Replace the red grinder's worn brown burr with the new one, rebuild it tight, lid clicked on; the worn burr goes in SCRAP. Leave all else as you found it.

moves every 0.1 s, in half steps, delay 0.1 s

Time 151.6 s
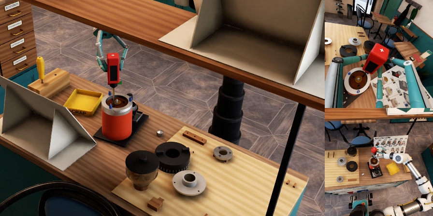C536 R462712594517553417402503482030t500460698i509508695m492508696e466680742

R504510500
R504508500
R504496502
hold
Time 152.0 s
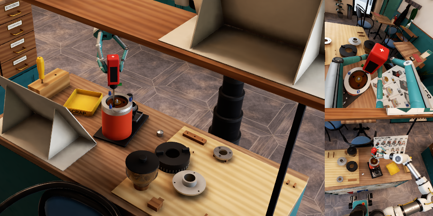C536 R463713594517553417402503482030t500460698i509508695m493509695e467680742

hold
R504496500
Ri488469488m510469488
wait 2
R504498500
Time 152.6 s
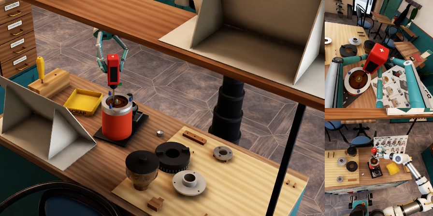C536 R463713594517553417402503482030t500460698i509508695m492509695e467680742

R504502500
R504506500
R504508502501500498500
R504508502
R504508502
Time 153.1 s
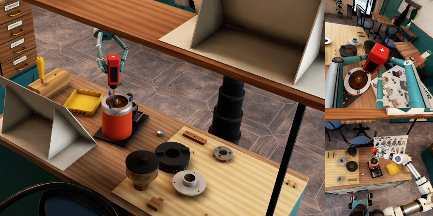C536 R463713594517552417402504482030t500460698i510508695m493509695e467680742

R504510502
hold
hold
hold
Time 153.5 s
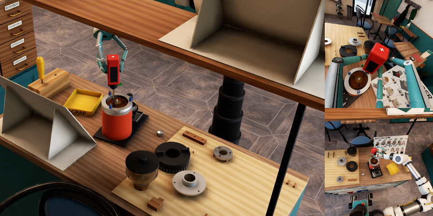C536 R463713594517552416402504482030t500460698i510508695m493509695e467680742

R504512500
hold
R504510500
hold
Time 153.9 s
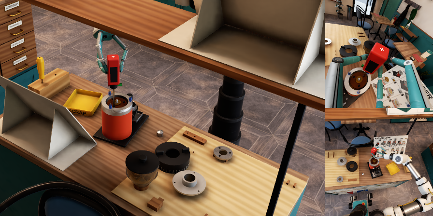C536 R463713594517552416402504482030t500460698i510508695m493508695e467680742

R504510502
hold
hold
hold
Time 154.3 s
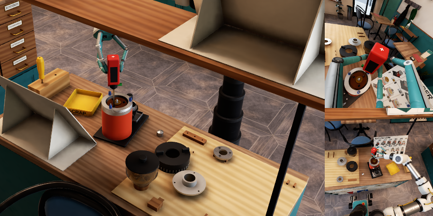C536 R463713594517552416402504482030t500460698i510508695m493508695e467680742

hold
Rm508469489
hold
R504510502
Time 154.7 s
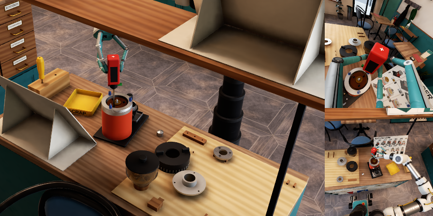C536 R463713594517552416402504482030t500460698i510508695m494508695e467680742

hold
hold
R504510500
hold
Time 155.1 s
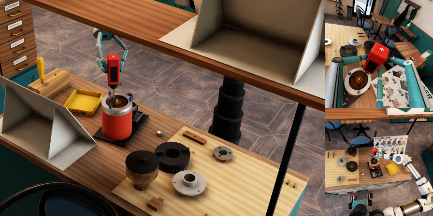C536 R463713594517552416402504482030t500460698i510508695m494508695e467680742

hold
hold
hold
hold
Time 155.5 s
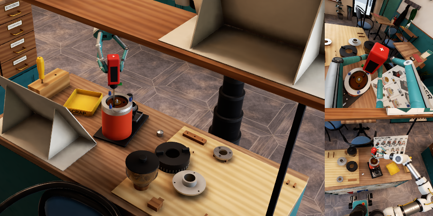C536 R463713594517552416402504482030t500460698i511508695m494508695e467680742

hold
R504510502i485469487m507470489
hold
hold
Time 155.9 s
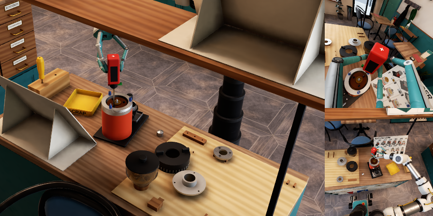C536 R463713594517552416402504482030t500460698i510508695m494508695e467680742

hold
hold
hold
hold
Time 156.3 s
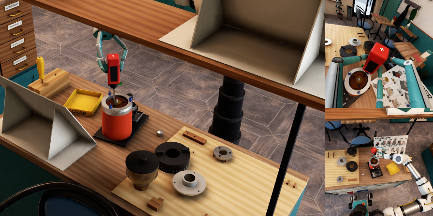C536 R463713594517552416402504482030t500460698i510508695m494508695e467680742

hold
R504510500
hold
hold
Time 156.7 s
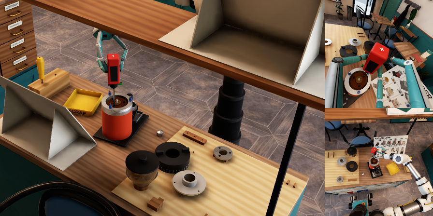C536 R463713594517552416402504482030t500460698i510508695m493508695e467680742

hold
hold
hold
R504492502
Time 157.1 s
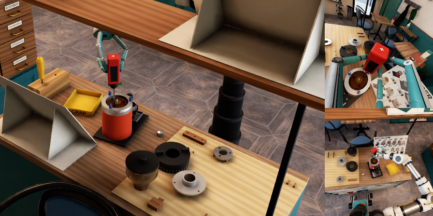C536 R463713594517552416402504482030t500460698i510508695m493508695e466680742

R504474502
R504456502
R504440502
R501436509499502502500
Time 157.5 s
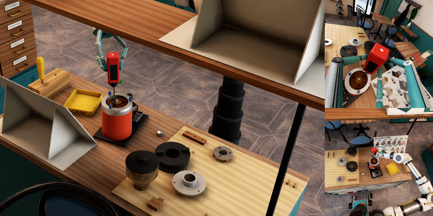C536 R462710594517553417402504482030t500460698i509508695m492508695e466680741

R490444520499506502500
R468458543501512503500
R446472569501520503500t500552483i466477478m533478478
R428482592502526501500
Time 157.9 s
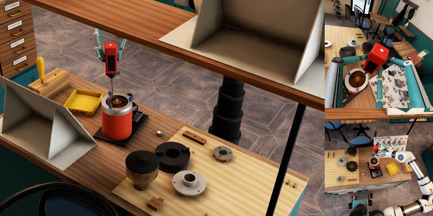C536 R458702599512553416401503487030t500461698i508510695m492509695e468678745

R418488607502530501500
R413498614502530501500t500547485i473470480m528471479
R412508616502530501500e561488583
R414520616502528501500e563492579
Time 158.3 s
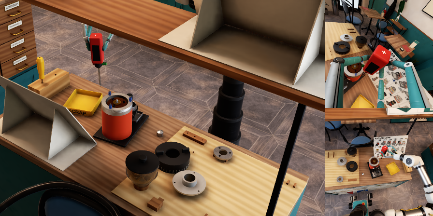C536 R443701616499554416400503503029t500464697i504513694m495513694e477676759

R417528615500526500500i474469480m528470480e561500572
R419534616500526500500
R419538616500526500500
R420540617500526500500
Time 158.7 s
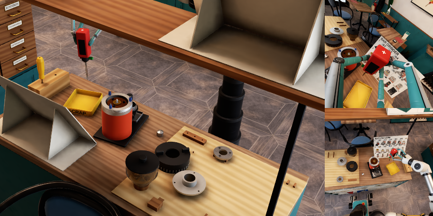C536 R429707634487554417402503517029t500464697i504513694m495512694e486675769

R420540617502526501500
R419540616502524501500t500548484i475468480m526470480
R419538616502524501500
R417538615500526500500
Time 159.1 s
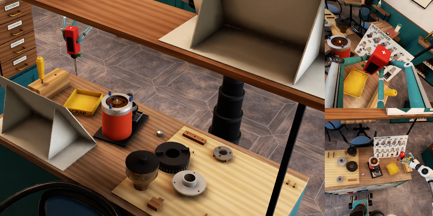C536 R415714652476554420405503530029t500464697i504513694m495512694e494675776

R419538616499526502500
R420538617499526502500i476468481m526470481
R421538615500524500500
R425540606500524500500
